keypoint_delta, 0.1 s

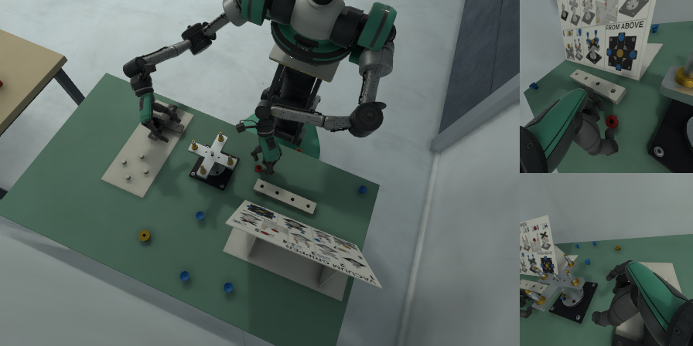R -237 877 506, 71 64 -29, -38 0 -92, 46, tips 15 5 124, 15 89 125, 6 44 74, -10 40 66, -21 39 59. L 74 983 424, -24 96 -16, -57 0 82, 24, tips 17 -20 106, 17 -74 108, 6 -44 75, -10 -40 66, -21 -39 59. Base. Camera 1004, 7 92 37, 100 -8 0

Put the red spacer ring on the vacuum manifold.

R500500500t500500500i500500500m500500500r500500500l500501499 L496502497504501498499501505t500500500i500501500m500500500r500500500l500500500
